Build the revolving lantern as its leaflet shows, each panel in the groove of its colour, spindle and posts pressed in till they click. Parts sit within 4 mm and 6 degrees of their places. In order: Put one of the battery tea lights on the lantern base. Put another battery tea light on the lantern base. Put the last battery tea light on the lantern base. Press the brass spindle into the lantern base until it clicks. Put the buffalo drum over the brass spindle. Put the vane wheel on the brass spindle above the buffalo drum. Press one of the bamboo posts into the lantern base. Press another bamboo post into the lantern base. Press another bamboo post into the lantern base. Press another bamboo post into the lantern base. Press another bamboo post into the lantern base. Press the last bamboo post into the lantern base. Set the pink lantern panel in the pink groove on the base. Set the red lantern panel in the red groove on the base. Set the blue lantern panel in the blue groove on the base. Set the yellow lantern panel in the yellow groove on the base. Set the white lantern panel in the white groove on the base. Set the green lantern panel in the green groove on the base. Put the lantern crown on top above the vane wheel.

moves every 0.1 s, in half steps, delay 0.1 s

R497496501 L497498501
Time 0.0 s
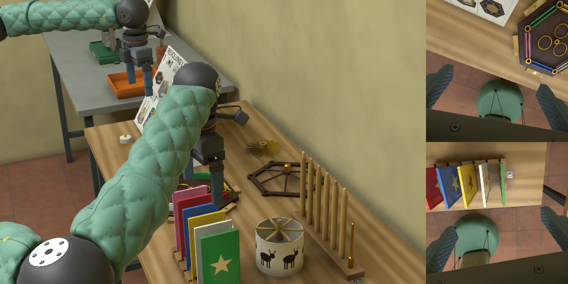C525 R487656528500600500548500412110e446619410 L443658679500600500548500412110e327618728

R497494501 L497494501
R497486501e508490511 L497486501e511494496
R497474501e508476511 L497476501e510482498
R495462502e508464511 L496464500e510470498
R496454500e508458511 L496454500e511464496
R496446500e510460512 L496448500e513464496
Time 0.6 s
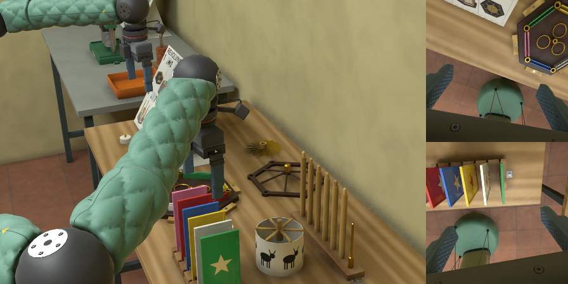C525 R487651528500600500548500412110e446613410 L442653679500600500548500412110e326612728

R497446501e510458512 L497448501e513462496
R497454501e510456512 L499452502e511462496
R497458501e508458511 L497458501e511464496
R497458501e508462511 L497458501e511466496
R497460501e510466512 L496462500e511470496
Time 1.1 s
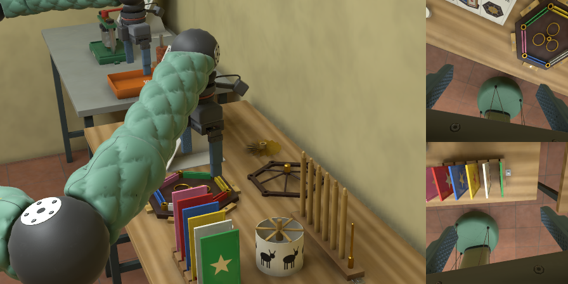C525 R487640528500600500548500412110e446604410 L443642679500600500548500412110e327603728

R497460501e510464512 L497462501e511470496
R497462501e508464511 L497464501e512470499
R496460500e508460511 L497460501e513466497
R496456500e508458511 L497456501e511462496
R496456500e510462512 L496458500e511466496
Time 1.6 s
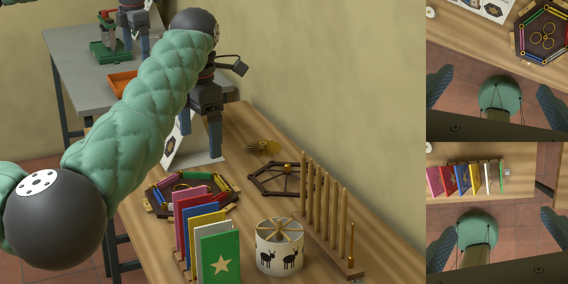C525 R487629528500600500548500412110e445592410 L443631679500600500548500412110e327591728

R496456503e510462512 L495458502e513466497
R496454503e510456512 L497454501e513462497
R497454501e508454511 L497454501e513460497
R497452501e508454511 L497452501e513460497
R497450501e510454512 L496452500e511460496
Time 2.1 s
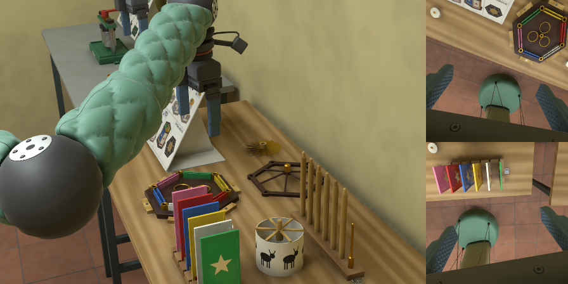C525 R487619528500600500548500412110e446584410 L443621679500600500548500412110e327582728

R496454500e510456512 L496456500e513462497
R496454500e508456511 L497456501e513460497
R497452501e510454512 L497454501e513458497
R497458501e510454512 L497460501e513462497
R497468501e508462511 L496468503e513470497
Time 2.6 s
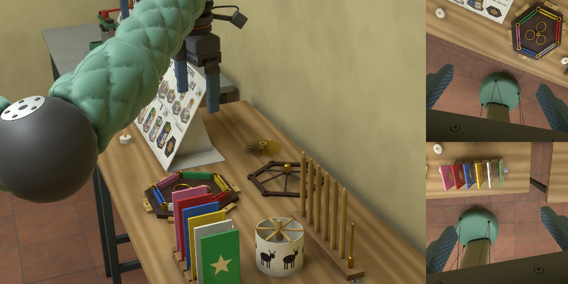C525 R487608528500600500548500412110e446572410 L443610679500600500548500412110e326571728

R495480502e508476511 L496480500e513484497
R495490502
L497494501
hold
hold
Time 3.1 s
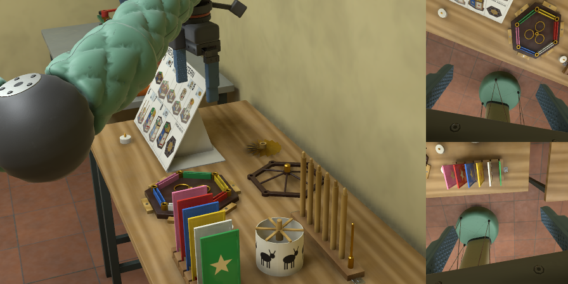C525 R487604528500600500548500412110e445567409 L443606679500600500548500412110e326566728

hold
hold
B503504499
B507509497
B511515495
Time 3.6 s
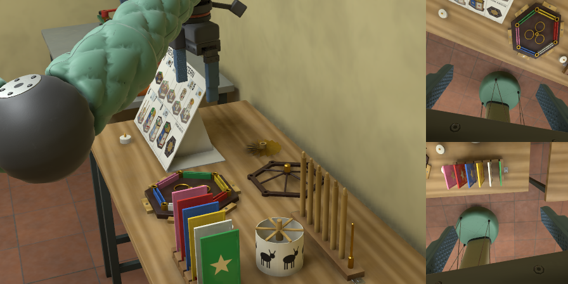C525 R487604528500600500547500412110e445567410 L443605679500600500547500412110e326566729

B515521493
B519527491
B522531490
B526535489
B529539488
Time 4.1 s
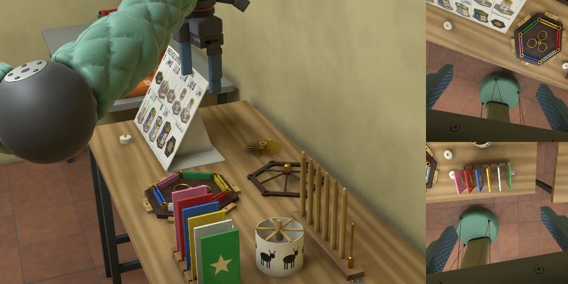C525 R489604539500600500545500411110e444566421 L449606692500600500545500411110e333566742

B532542486
B534545485
B533546486
B535548485
R495494502 B534546485
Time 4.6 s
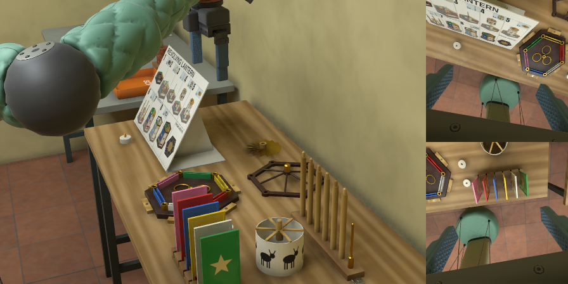C525 R494604559500600500540500408110e442567445 L463606714500600500540500408110e351566772

B534546485
B532544486
B532543486
B529539487
B525534489
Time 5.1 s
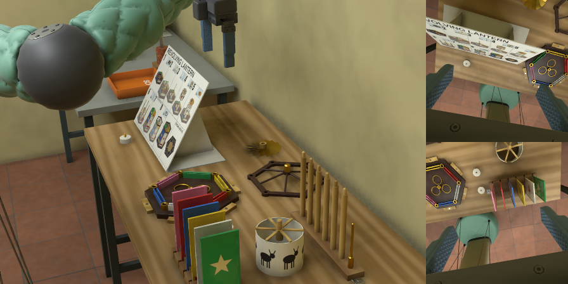C525 R499604576500600500535500406110e441567464 L476606732500600500535500406110e367566797

B522530491
B518525492
B515520493
B510514495
B506508498
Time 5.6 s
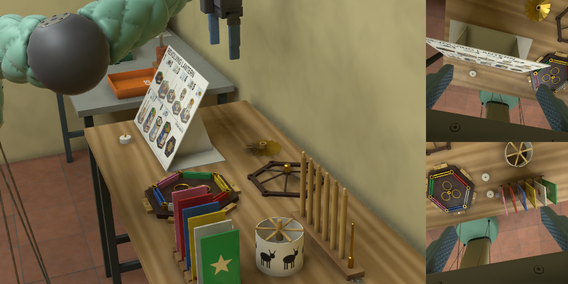C525 R501603586500600500532500405110e440567474 L482606742500600500532500405110e375566808

hold
hold
hold
hold
hold
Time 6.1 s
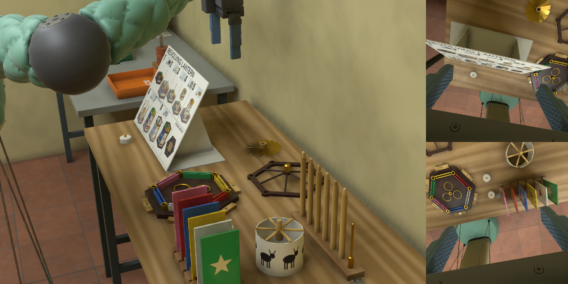C525 R502604586500600500532500405110e441567476 L483605742500600500532500405110e377566811

hold
hold
hold
hold
L487510500500500500460
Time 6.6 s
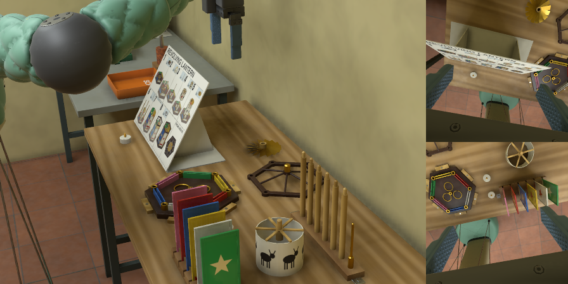C525 R502604586500600500532500405110e441567476 L483606743500600500532500405110e377566811

L475526500500500500460
L457548503500500500460
L444564504500500500461
L436576503
L433582500e462536522
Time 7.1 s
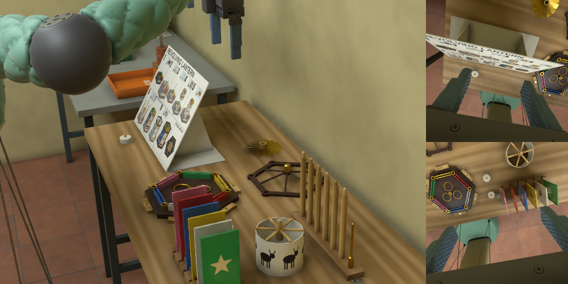C525 R502604586500600500532500405110e441567476 L473619743500600501532501405056e369573815

L430586501
L430586501
L430586501
L430586501
L430584501e460536515
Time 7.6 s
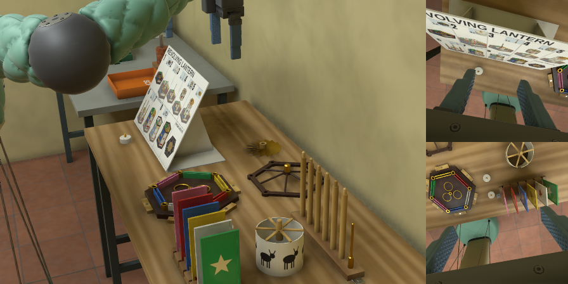C525 R502604586500600500532500405110e441567476 L457640743500600501532501405056e358580820

L430586501e458536512
L431586499e460532513
L433586500
L435588501
R497498501 L435592501
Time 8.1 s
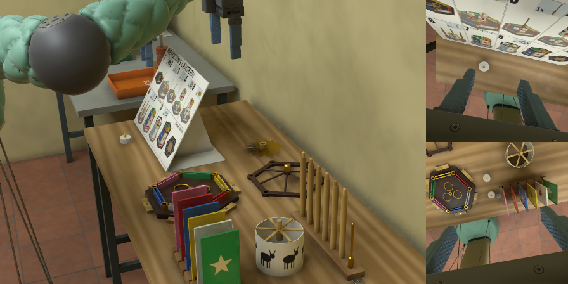C525 R502603586500600500532500405110e441567477 L438665743500600500532501405056e344591824

L439590502
L441592500e474530504
L446592500499500497500
L448594500
L454600500
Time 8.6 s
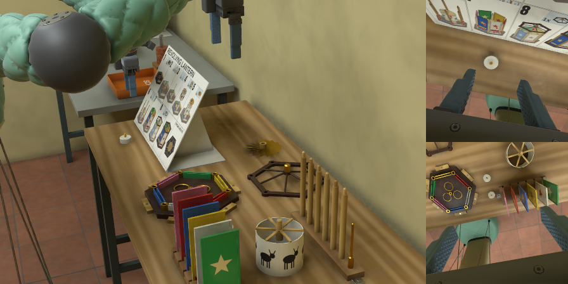C525 R502604586500600500532500405110e441567477 L425687743500600500532500405056e336597825

L462596501
L473592500e511536493
L481582500e517530493
L492556500500500500500
L494538500
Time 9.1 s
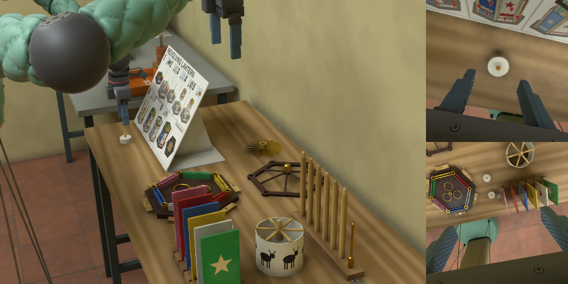C525 R502604586500600500532500405110e441567477 L418713743500600500532500405056e335608824

L498514499
hold
hold
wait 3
L497496501
hold
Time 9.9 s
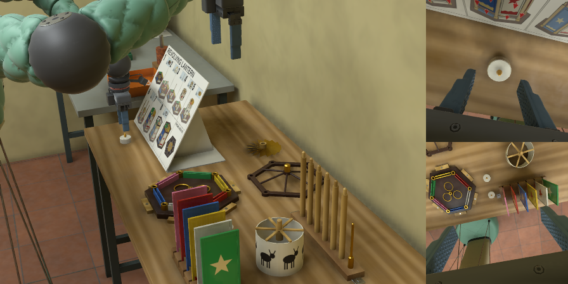C525 R502604586500600500532500405110e441567477 L418715743500600500532500405056e335609824

hold
hold
L498514499
L498530499
L498544499
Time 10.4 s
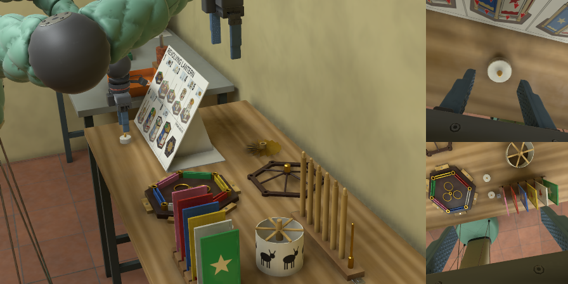C525 R502604586500600500532500405110e441567477 L418718743500600500532500405056e336610824

L500548500
L499540497
L498526499
L498510499
hold
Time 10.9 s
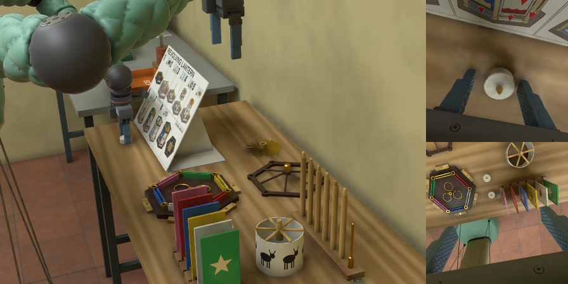C525 R502604586500600500532500405110e441567477 L418726743500600500532500405056e338614823

hold
L497498501500500500460
L497498501500500500460
L497498501500500500460
L498498499500500500463
hold
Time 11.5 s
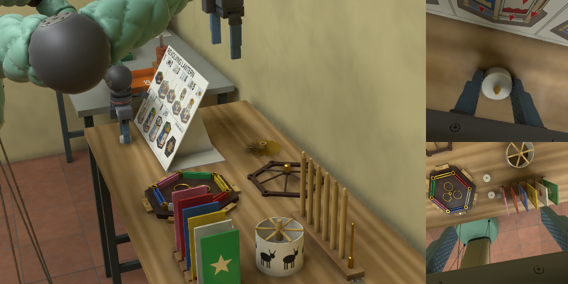C525 R502604586500600500532500405110e441567477 L418727743500600500532500405036e338614822

hold
L498490499
L498476499
L500458487
L501446465e524488497
L505452437e551494491
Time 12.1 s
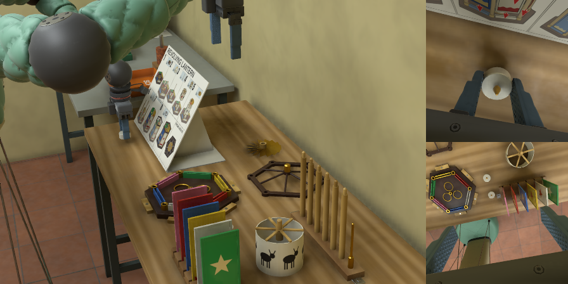C525 R502604586500600500532500405110e441567477 L418721741500600500532500405036e337613823

L511466411
L516482396
L520488389
L525490395
L528492396
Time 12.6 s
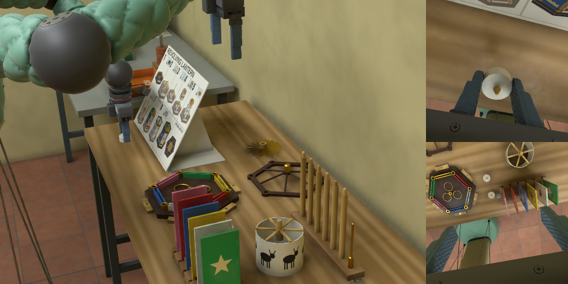C525 R502604586500600500532500405110e441567477 L423714714500600500532500405036e360618815

L534492398e608530444
L542490400e607526439
L547490402e605524432
L552492407
L558490409
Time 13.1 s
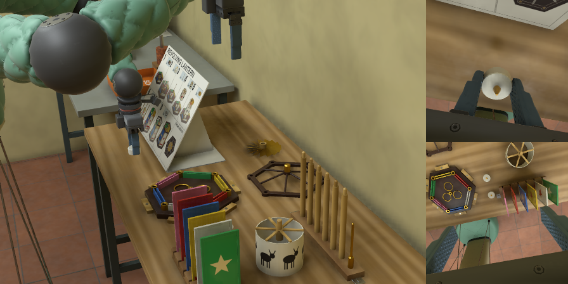C525 R502604586500600500532500405110e441567477 L435713688500600500532500405036e386625800

L563490413
L567490418499500497500
L573490422
L575490427
L580490431
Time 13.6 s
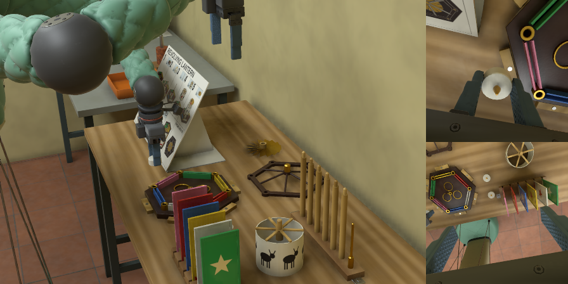C525 R502604586500600500532500405110e441567477 L451711668500600500532500405036e403628785

L583490436
L591490438
L591494443
L587506450
L573520462
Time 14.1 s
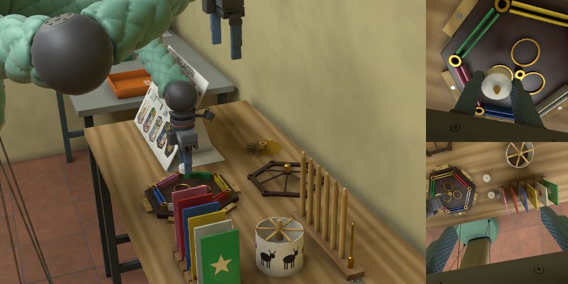C525 R502604586500600500532500405110e441566477 L474710652500600500532500405036e419629765

L547536477
L522538490
L506532500
L499518502
hold
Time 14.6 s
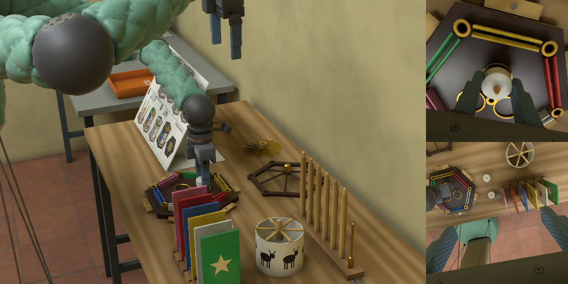C525 R502604586500600500532500405110e442566477 L484719647500600500532500405036e424633755

L497500501
hold
hold
hold
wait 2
L497496503
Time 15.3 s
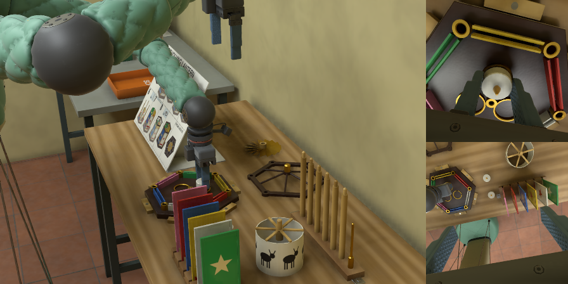C525 R502604586500600500532500405110e442566477 L484719647500600500532500405036e424633755

hold
L497496501
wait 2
L496500499502500501500
L495504496501500503500
L495508496
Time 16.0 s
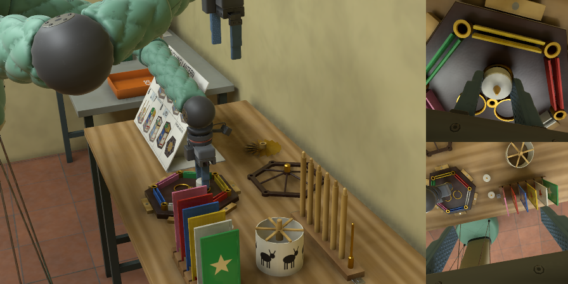C525 R502604586500600500532500405110e441566477 L483720647500600500532501405036e424634754

L497508501
L497510501
L497510501
L497496501
hold
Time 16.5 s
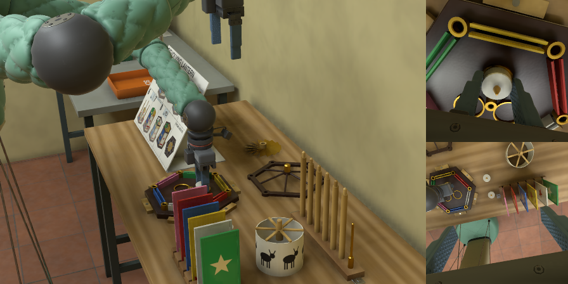C525 R502604586500600500532500405110e442566477 L483722647499600500532501405036e424635754

hold
hold
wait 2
L497494501
L497492501
hold
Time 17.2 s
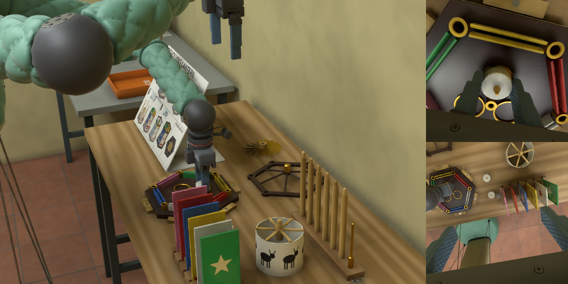C525 R502604586500600500532500405110e442566477 L483721647499600500532501405036e424634754

hold
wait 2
L497500501499500497500
L497504501
L497506501
L497508501
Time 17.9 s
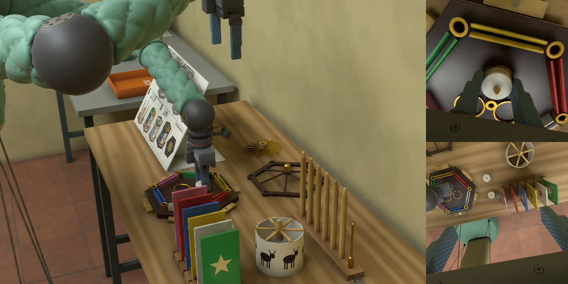C525 R502604586500600500532500405110e442566477 L483721647500600500532500405036e424634755

L497510501
L497508501
L497498501
hold
hold
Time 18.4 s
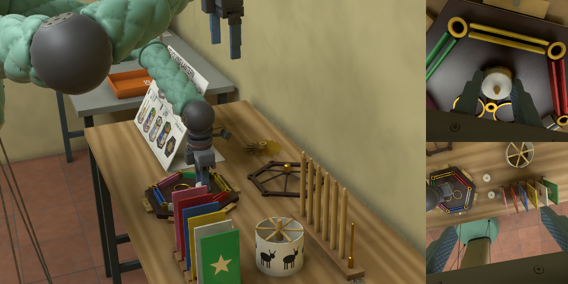C525 R502604586500600500532500405110e442566477 L483722647500600500532500405036e424635754

hold
hold
hold
L497492501
L497488501
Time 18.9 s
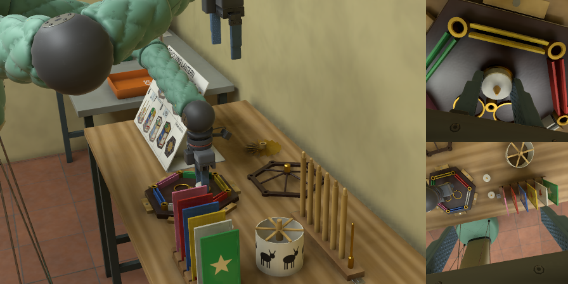C525 R502604586500600500532500405110e442566477 L483722647500600500532500405036e424635754

L497486501
L497488501
hold
hold
hold
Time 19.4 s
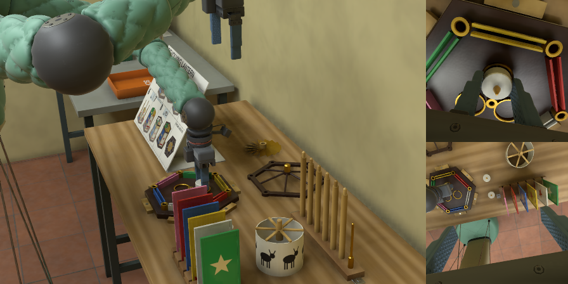C525 R502604586500600500532500405110e442566477 L483720647500600500532500405036e424634755

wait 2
L498500499500502500500
L498504499
L496508501500500500500
L497506501
L497502501
hold
